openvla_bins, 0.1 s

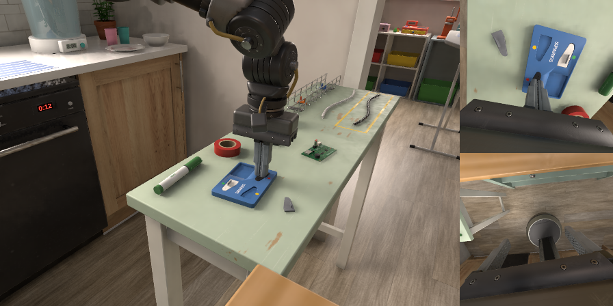R -303 23 73, -2 88 47, -45 41 -79, 110. L 63 32 620, -2 88 47, -89 -23 39, 0. Camera 341, 2 -88 -47

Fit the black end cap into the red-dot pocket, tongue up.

128 128 128 128 128 128 255 128 128 128 128 128 128 0
